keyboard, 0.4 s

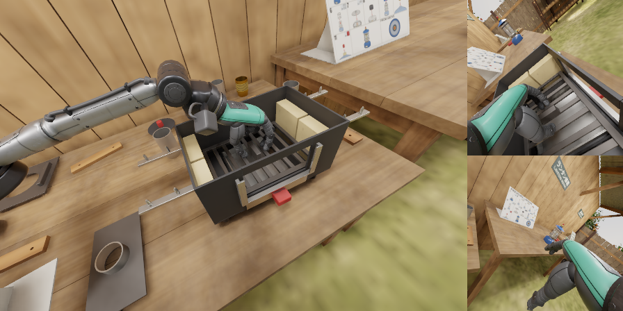R 514 76 47, 13 89 44, 28 -46 84, 96, tips 16 -13 123, 24 106 124, 6 106 126, -10 40 66, -21 39 59. L 7 288 288, 8 100 0, -93 7 -36, 38, tips 15 -21 124, 23 -73 125, 6 -73 125, -10 -40 64, -21 -39 59. Base. Head 20 23. Camera 389, -11 72 68, 99 15 0

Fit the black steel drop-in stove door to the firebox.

L> r4 ring 0 0 1
